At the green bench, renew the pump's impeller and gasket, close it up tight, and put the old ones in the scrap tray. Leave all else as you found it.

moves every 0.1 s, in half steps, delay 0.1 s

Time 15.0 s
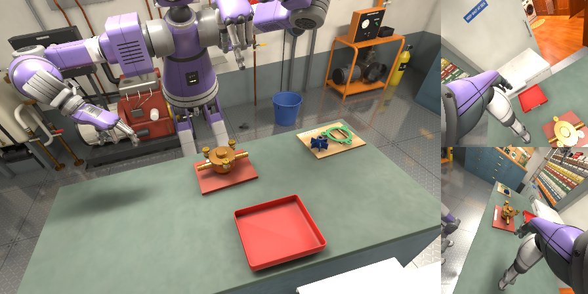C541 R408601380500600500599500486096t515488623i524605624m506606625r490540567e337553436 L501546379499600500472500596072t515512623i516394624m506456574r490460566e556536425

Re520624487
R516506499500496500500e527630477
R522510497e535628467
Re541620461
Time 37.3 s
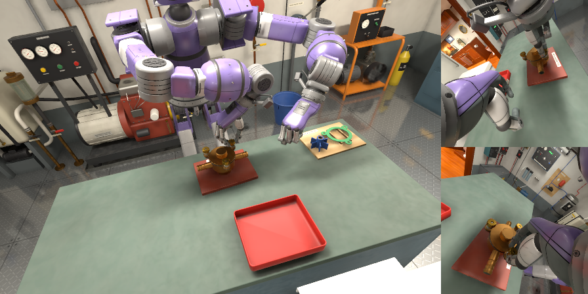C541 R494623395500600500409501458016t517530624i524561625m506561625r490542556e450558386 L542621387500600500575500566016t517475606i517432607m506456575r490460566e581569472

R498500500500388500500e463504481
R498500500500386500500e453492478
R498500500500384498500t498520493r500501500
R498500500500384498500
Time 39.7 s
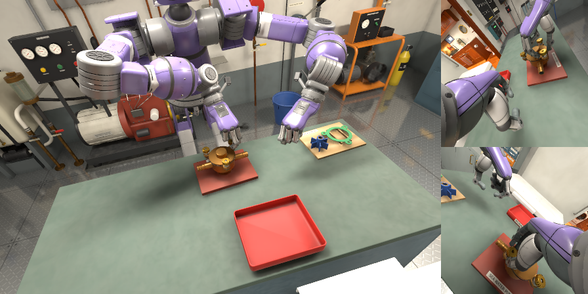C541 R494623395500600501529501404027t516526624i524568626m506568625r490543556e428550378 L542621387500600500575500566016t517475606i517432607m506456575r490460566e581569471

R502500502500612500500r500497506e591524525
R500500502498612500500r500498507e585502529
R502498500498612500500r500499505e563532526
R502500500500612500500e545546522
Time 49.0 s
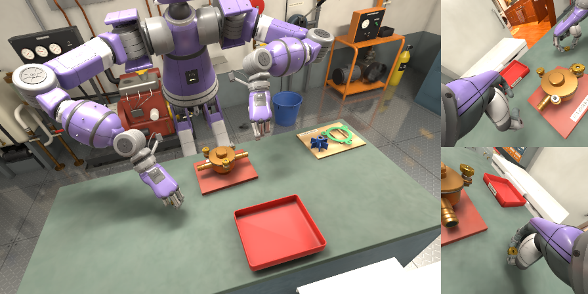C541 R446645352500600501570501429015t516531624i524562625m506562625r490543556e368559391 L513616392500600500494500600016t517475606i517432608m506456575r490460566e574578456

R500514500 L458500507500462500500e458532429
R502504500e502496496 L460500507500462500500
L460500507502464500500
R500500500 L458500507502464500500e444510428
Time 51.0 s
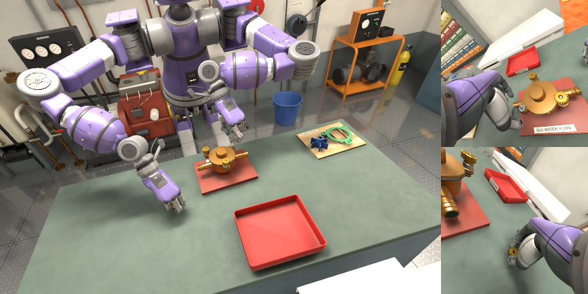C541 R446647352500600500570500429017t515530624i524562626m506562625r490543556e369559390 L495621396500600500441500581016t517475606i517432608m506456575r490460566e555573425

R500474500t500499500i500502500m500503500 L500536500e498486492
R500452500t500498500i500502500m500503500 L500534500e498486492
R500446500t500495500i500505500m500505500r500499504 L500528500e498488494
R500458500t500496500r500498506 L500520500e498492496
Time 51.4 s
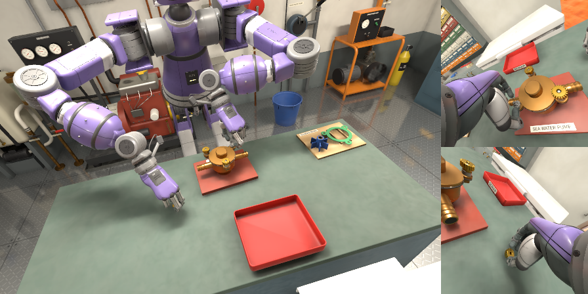C541 R446642352500600500570500429022t515528624i524565626m506565625r490543556e368556391 L495628396500600500440500580016t517475606i517432608m506456575r490460566e554570423

R500476500t500498500m501503500r500497507 L500512500e500496498
R500492500r500499505
Rr500500504
hold
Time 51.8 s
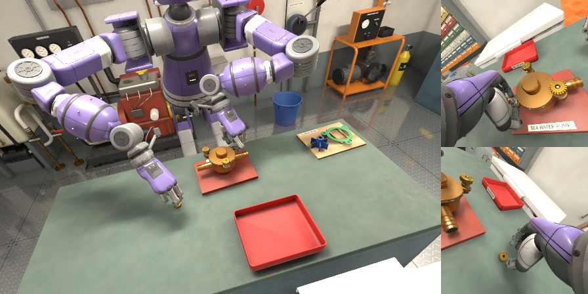C541 R446636352500600500570500429029t515525624i524569626m506569625r490540564e367553392 L495631396500600500440500580016t517475606i517432608m506456575r490460566e553569423

Lt500498500i500503500
Lt500495500i500505500
hold
Li500505500
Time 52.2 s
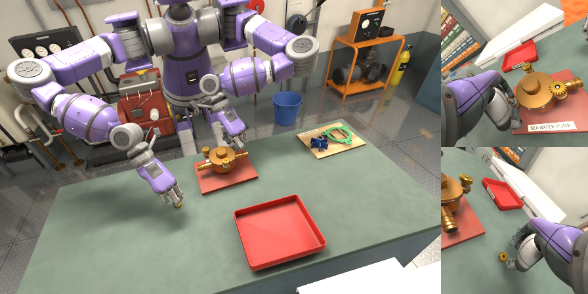C541 R446636352500600500570500429029t515525624i524569626m507569625r490541566e367552392 L495631396500600500440500580011t517472606i517435608m506457575r490460566e553569423

Lt500498500i500505500
Li500505500
Lt500498500i500501500
L500500500t500497500i500500499
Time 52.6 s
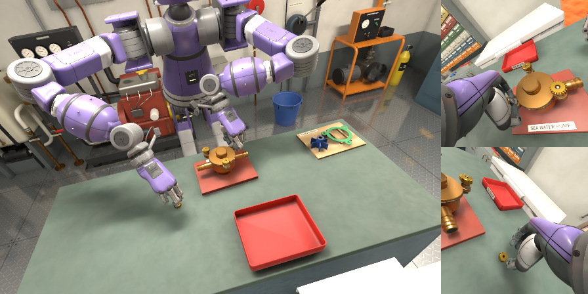C541 R446636352500600500570500429029t515525624i524569626m507569625r490541566e367552392 L495631396500600500440500580007t517469606i518438609m506457575r490460566e553569423

Lt500499500i500501499
Lt501499499i501505498m500500499r500500499
Lt501496498i501508497m500500497r500500497
L500496500t501494497i502509496
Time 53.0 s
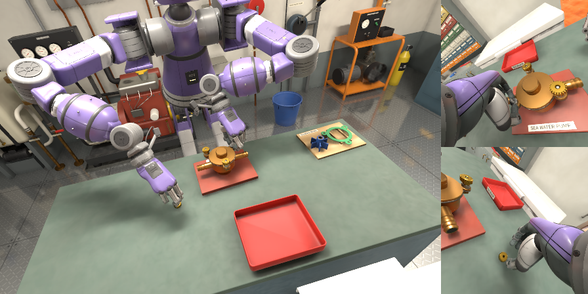C541 R446636352500600500570500429029t515525624i524569626m507569625r490541566e367553392 L495631396500600500440500580006t517468606i518438608m506457574r490460566e553569423

L498492500m500500497r500500497
L498482500t501493497i502509496m500500497r500500497e502484496
L500474500m500500497e502472494
L500468500m500500497r500500497e502470494
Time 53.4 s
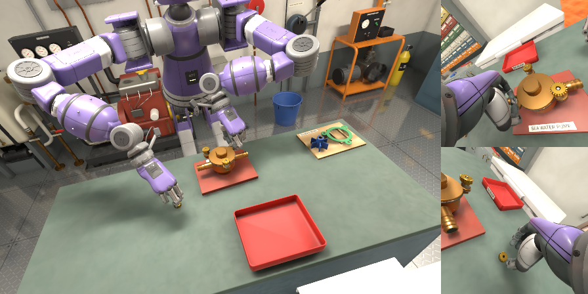C541 R446636352500600500570500429029t515525624i524569626m507569625r490541566e367552392 L495628396500600500440500580004t518468606i519440608m506456570r490460561e554566422

L500466500m500500497r500499497
R500496500 L506468500500506500500
R500488500 L514474498500512500500t500493497m500500497r500499498
R500470500 L526482495500520500500
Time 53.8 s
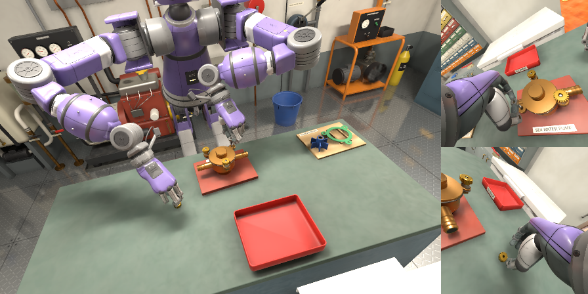C541 R446636352500600500570500429029t515525624i524569626m507569625r490541566e367552392 L496622396500600500442500581004t518467606i519440608m506456567r490459558e555562422

R502448500500502500500 L534490495500528500500m500500497r500499498
R504426502500508500500 L542496493500534502500
R506420504500520500500 L544498493500538502500
R512434508500544500500 L548500492500540500500m500499499r500499499e559476578
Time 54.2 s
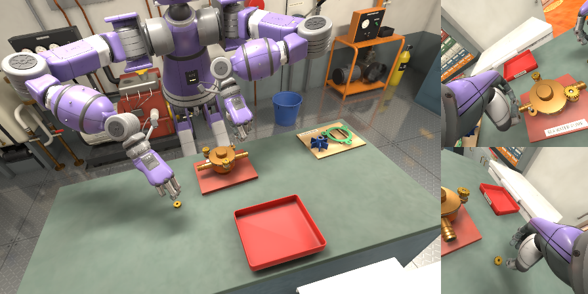C541 R447626352500600500569500427029t515525624i524569626m507569625r490541566e365548393 L502619394500600500458500591004t517467606i519440608m506456564r490458556e565558431

R520458511502570500500e537484475 L548500492500540500500e551478580
R528480513502592500500 L546500490500538500500e545484579
R534492513500606502500 L546500490500538500500e537488577
R535502517500612502500 L546500490500538502500e531490575
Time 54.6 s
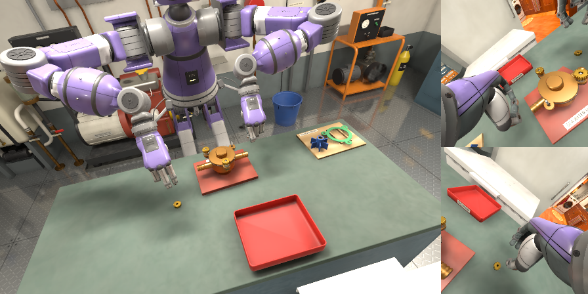C541 R451616354501600501519501402029t515525624i524569626m507569625r490541566e377544386 L513619392500600500489500599004t517467606i519440608m506455563r490457555e577553452

R537500517498616502500 L548500490500540502500e526488573
R535504517500614502500 L546502492500540500500e520488561
R535502519500614502500e635492477 L546500492500540500500
R535504519500612502500e632460494 L544500491500538500500
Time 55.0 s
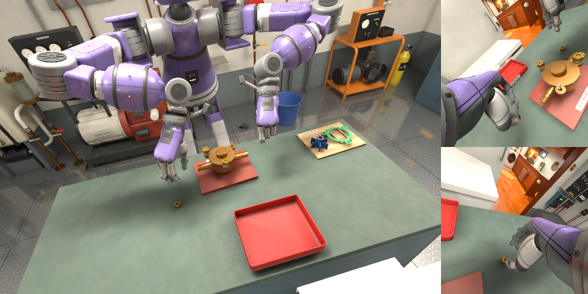C541 R459616358501600501440501420029t515525624i524569626m507569625r490541566e405545377 L523620390500600500518500598004t517467606i519440608m506455563r490457555e582550464

R535500517500614502500e626452506 L546498490500540500500
R535500517500614502500e600476511 L548500492500540500500
R535498517500612500500e574510507 L546500492500538500500
R535500517500612500500e552528506 L544502491500538500500
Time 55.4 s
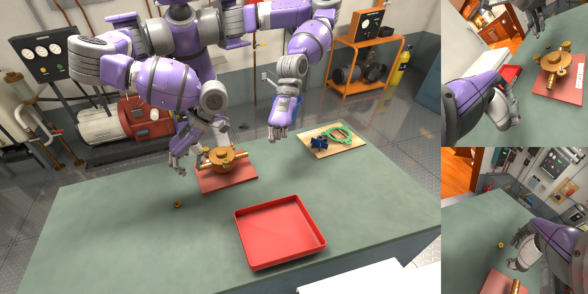C541 R466616362500600500400500491029t515525624i524569626m507569625r490541566e426541379 L533620389500600501545500589004t517467606i519440608m506455563r490457555e583549470

R533500517500612500500 L542506491500538500500
R533502517500612500500 L534526493498532500500
R533502517500612500500 L524550497500524500500
R533500517500610500500 L514574498500514500500
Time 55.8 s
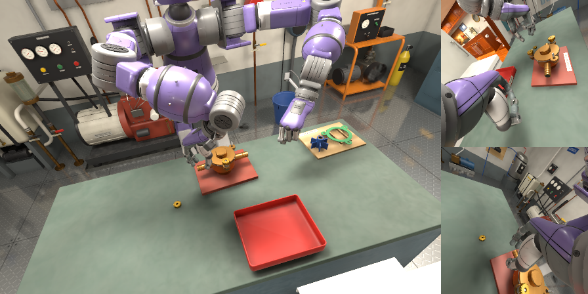C541 R472616365500600500420500560029t515525624i524569626m507569625r490541566e431546379 L541622387500600500564500577004t517467606i519440608m506455563r490457555e583550469

R533500517500612498500 L506594500
R533502517500614498500 L502602502e493534470
R533500517500614500500 L500594500e491534468
R533500517500614500500 L500574500e491532476
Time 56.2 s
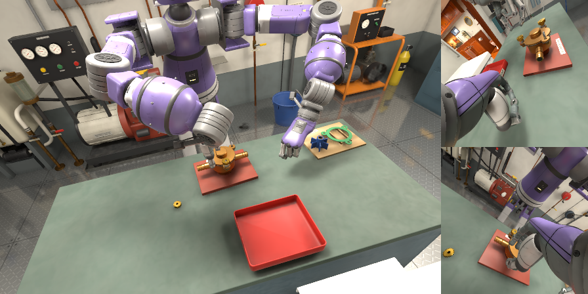C541 R480616369499600500499500600029t515525624i524569626m507569625r490541566e421550377 L543643387500600500568500573004t517467606i519440608m506455563r490457555e581558462

R533498517498610498500 L500548500e494524486
R529502515498602498500 L500528500e496514492
R525504515500588498500 L498514500
R516506511500562498500 L500504500t502493497
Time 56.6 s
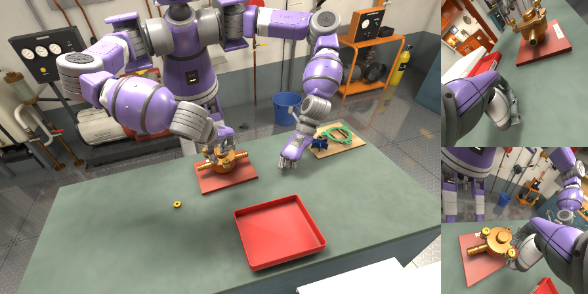C541 R486616372498600500563501578029t515525624i524569626m507569625r490541566e410547377 L542652387500600500568500573004t517467606i519440608m506455563r490457555e580562460

R510506508500536498500
R504504502500516498500
R500502500500504498500
R500500500
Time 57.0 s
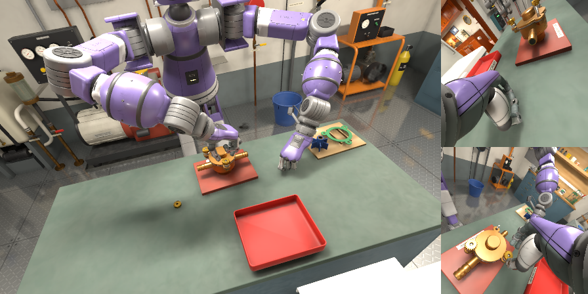C541 R489617373499600500584501554029t515525624i524569626m507569625r490541566e405544378 L542652386500600500568500573005t519467606i519440608m506455563r490457555e580562460

hold
hold
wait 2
R500504500 L500502500500502500500t500496498i500504498
R500510500 Lt500499500i500501500
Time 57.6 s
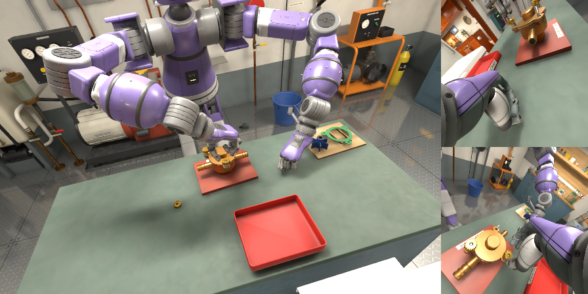C541 R489617373500600500584500554029t515525624i524569626m507569625r490541566e405544378 L542652387500600500569500573005t519467606i519440608m506455563r490457555e580562460

R500520500 L500500500t500501500i500499500
R502526500 L502494500t500502500i500498500
R500526498 L500474500t500503500i500497500
R500520498 L500452500t500503500i500497500
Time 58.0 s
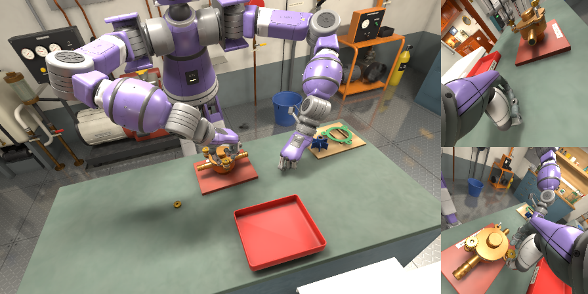C541 R489621373500600500584500554029t515525624i524569626m507569625r490541566e405546377 L543651387500600500569500572007t519469606i519438608m506455563r490457555e580562460

L500446500t499507500i499493499m500501504r500502504
L500456500t499504500m500502507r500501505
R500500500 L500474498m500502507r500501506
Lt499500500i499499500m500500506r500501506
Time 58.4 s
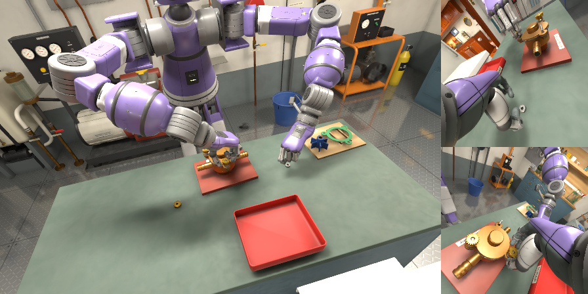C541 R489623373500600500584500554029t515525624i524569626m507569625r490541566e406548377 L543641387500600500569500572015t518475606i518432607m506457568r490458559e581558463

Lm500499505r500501505
Lr500501504
Rt500502500i500496499m500497500
Rt500504500i500493499m500495500
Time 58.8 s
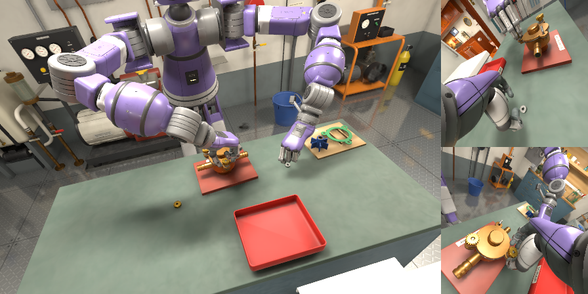C541 R489623373500600500584500554029t515525624i524569626m507569625r490541566e406548377 L543641386500600500569500572016t517475606i517431608m506457574r490460565e581557464

Ri500494500m500495500
Rt500504500i500496500m500495500
Rt500503500i500501500m500495500
R500500500500498500500t500503500m500499500
Rt500503499i499497499m500498498
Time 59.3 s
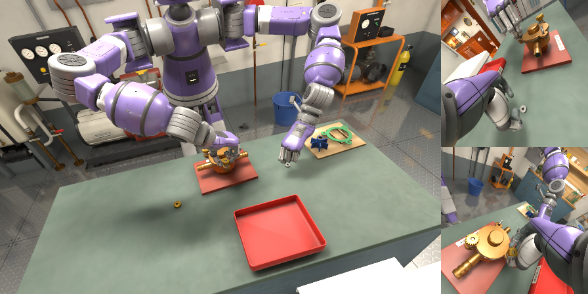C541 R489623373500600500584500554020t515529624i524564625m507563626r490541566e406548377 L543641387500600500569500572016t517475606i517431608m506457574r490460566e581558464

R500500500500498500500t501511497i499492498m499494497r500500498
Rr500500497
R500500500500498500500t501512497m499493498
Rt501513496i499493498r500500497
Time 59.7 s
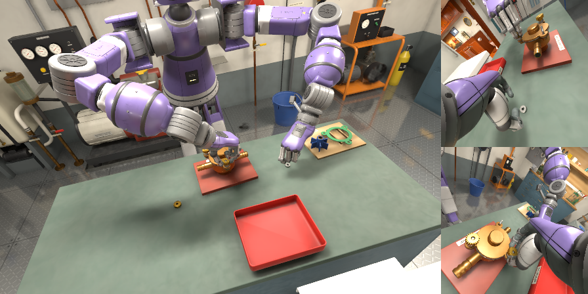C541 R489623373500600500584500555017t515530624i524562625m506562625r490541563e406548377 L543641386500600500569500572016t517475606i517431608m506457574r490460566e581558463

Rt501514496m500494498r500500497
R500500500500496500500m500493497
R500500500500476500500i498493498r500501497
R500500500500456500500
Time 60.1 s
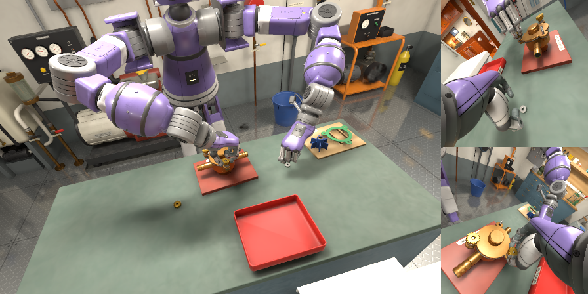C541 R489623373500600500583500556016t515531624i524562625m506562625r490541560e406548377 L543641386500600500569500572016t517475606i517431608m506457574r490460566e581558463

R500500500500448500500
R500500500500446500500t500513496r500501497
R500500500500446500500
R500500500500442500500
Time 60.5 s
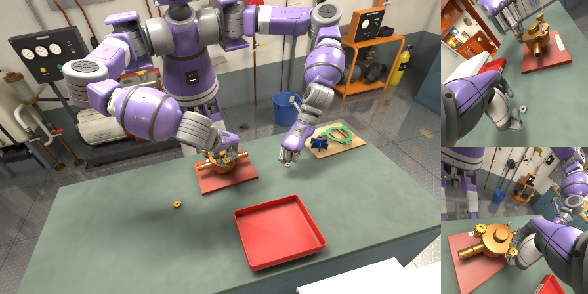C541 R489623373500600500559500581016t516531624i524562625m505562625r490542558e414552377 L543641386500600500569500572016t517475606i517431608m506456574r490460566e581558463

R500500500498424500500
R500500500498404500500
R500500500500396502500
R500500500500392502500t498514496i499492498r500501500
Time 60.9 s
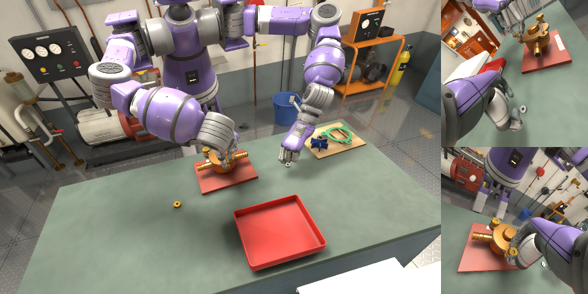C541 R489623373501600500497500600016t516531624i523562625m505562625r490543556e434556380 L543641386500600500569500572016t517475606i517431608m506456574r490460566e581557463

R498500500498392500500t499516495i499491498m501492497
R498500500498388500500t499518494i499490497e553504522
R500500500498392502500t500520493m500491497e533520515
R500500500500394502500e514520508 Le498494498
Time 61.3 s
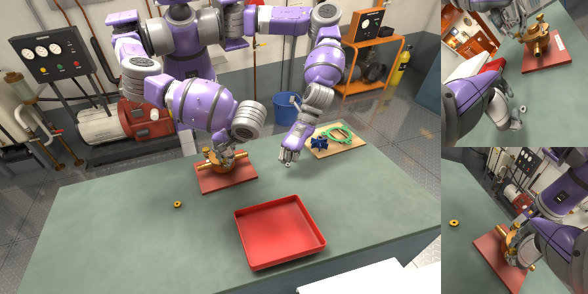C541 R489623373501600500433501574016t515531624i524561625m506562625r490543556e444556383 L543641387500600500569500572016t517475606i517431608m506457574r490460566e581557463

R498500500500390500500e500506500
R498500500498390500500e488494494
R498500500498392500500e478492489
R500500498500394500500
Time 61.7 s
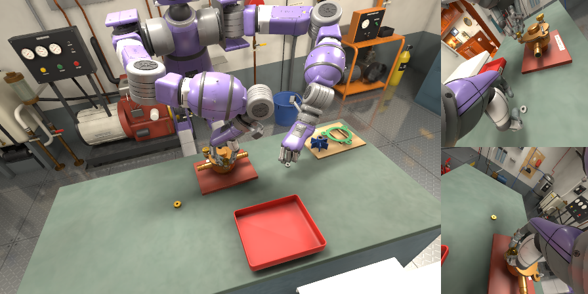C541 R489623373500600500400500495015t515531624i524561625m506561625r490543556e444558383 L543641386500600500569500572016t517475606i517431608m506457574r490460566e581557463

R498500498500392500500
R498500500500392498500
R498502500500392500500
R498502498502390500500
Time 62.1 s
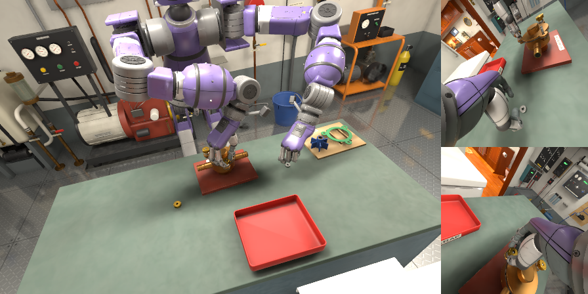C541 R489623373501600500434500425015t515531624i524561625m506561625r490543556e435551380 L543641387500600500569500572016t517475606i517431608m506457574r490460566e581557463

R498500498502394500500
R498500498502394500500
R498502498502394500500
R498502500502390498500
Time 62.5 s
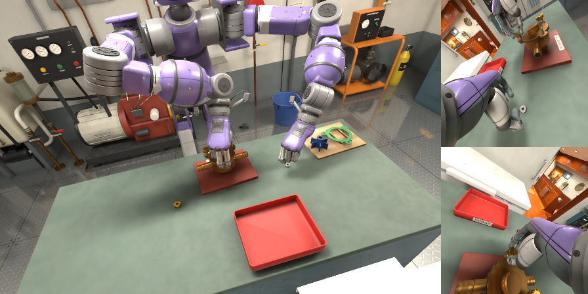C541 R489623373499600500507500400015t515531624i524560625m506561625r490543556e419544377 L543641387500600500569500572016t517475606i517431608m506457574r490460566e581557463

R498502500502392498500e412476503
R498502498502394500500
R498504500502394500500
R498504500502400498500e486444512 Le500500498
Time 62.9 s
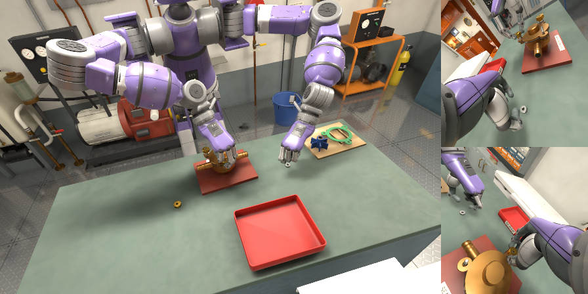C541 R489623373499600500569501428015t515531624i524561625m506561625r490543556e406540378 L543641386500600500569500572016t517475606i517431608m506457574r490460566e581556463

R498500498502434498500
R500500498502476498500
Ri497490497m500491496
hold
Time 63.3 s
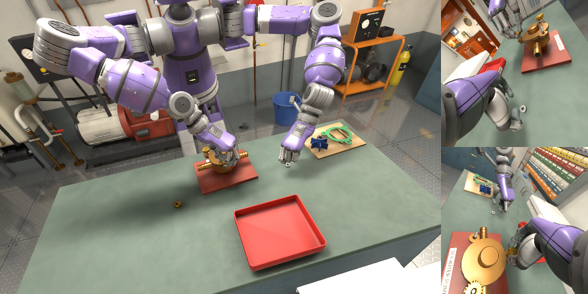C541 R489623373499600500595500468015t515531624i525561625m506561625r490543556e405531380 L543641387500600500569500572016t517475606i517431608m506457574r490460566e581556463

Rt500514496i498492498m500493497
Rt500505499i500497499m500498499e494508498 L500500500
R500500498500500500500t500499500i501500500m500501500
Rt500499500i500501500e492510498
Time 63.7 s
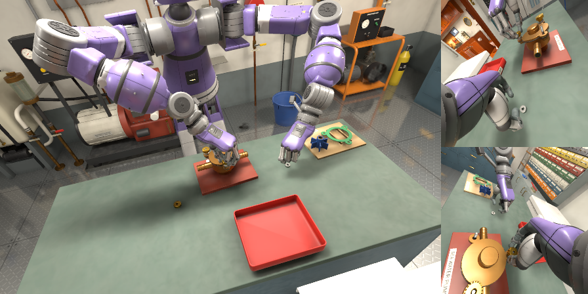C541 R489623373500600500595500468016t515530624i524561625m506562625r490543556e405532380 L543641387500600500569500572016t517475606i517431608m506457574r490460566e581556463

R500502500500506500500t500499500i500502500m500502500
R498502502502544502500t500498500i500503500m500503500
R500500500500584502500t500496500i500505500m500506500r500499502
R500498498498606500500i499506500m500506500r500499505
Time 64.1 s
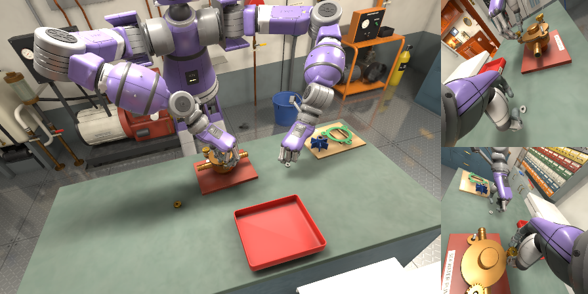C541 R489623373499600501590501457021t515528624i525564625m506564625r490543556e403537379 L543641387500600500569500572016t517475606i517431608m506456574r490460566e581556463

R502498498498612498500i499504500m501504500r500499505e562536490
R502500500498614498500i499501500m501501500r500499505
R502500500498614500500r500499505
R502500500500614502500r500499504
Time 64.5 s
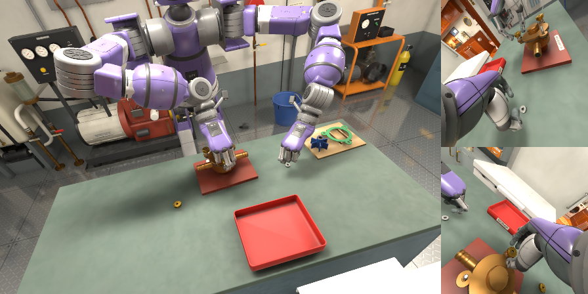C541 R489623373501600501532501405029t515525624i524569626m506570625r490542561e413546377 L543641387500600500569500572016t517475606i517431608m506457574r490460566e581557463

R500500502500614502500r500499503e594518513
R500500502500614502500
R502500502500614502500e581506521
R502502502500612502500e577488525
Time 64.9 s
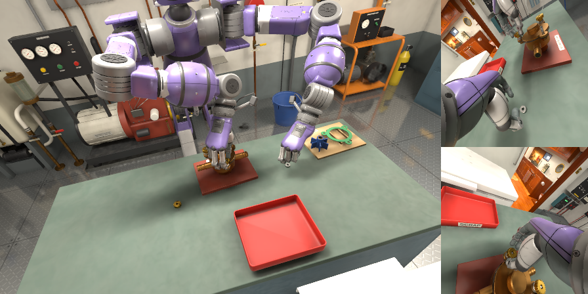C541 R489623373501600501442501419029t515525624i524569625m507569625r490541566e436552380 L543641387500600500569500572016t517475606i517431608m506457574r490460566e581556463

R502498500498612502500e563494524
R502498500498612500500e537540515
R500502500500612500500
R498502500500612500500
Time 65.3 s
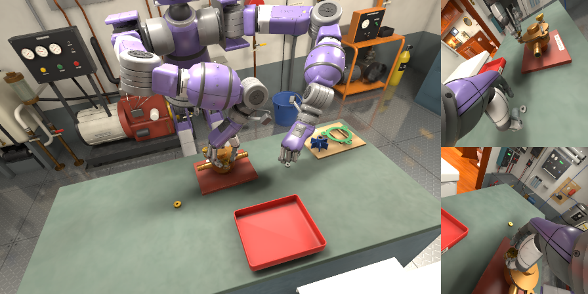C541 R489623373501600500403500477029t515525624i524569625m507569625r490541566e444554383 L543641387500600500569500572016t517475606i517431608m506457574r490460566e581556463

R500500500500614500500
R500500500500614500500
R498502498500610500500e476504491
R498502498498612500500
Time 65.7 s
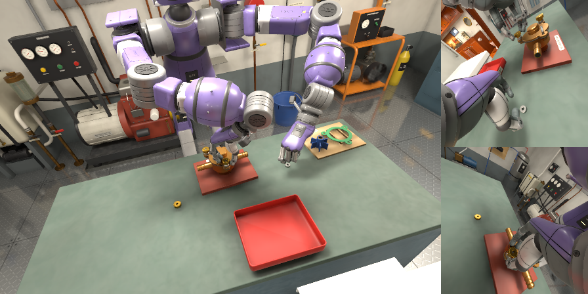C541 R489623373500600500424500565029t515525624i524569625m507569625r490541566e444561383 L543641387500600500569500572016t517475606i517431608m506457574r490460566e581556463

R500500498498612500500
R500500500500612500500
R498500500500612498500
R498500500500614498500
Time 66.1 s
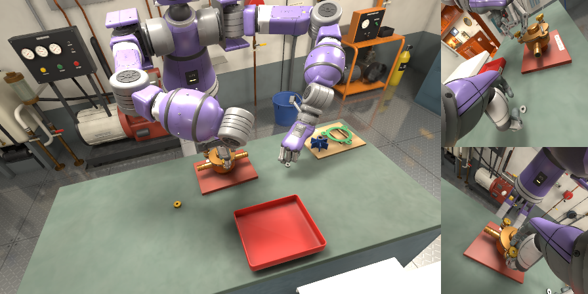C541 R489623373499600499497500600029t515525624i524569625m507569625r490541566e427563379 L543641387500600500569500572016t517475606i517431608m506457574r490460566e581556463

R498500500500612498500
R500500500500614500500
R500498502500606498500
R500498502500570498500
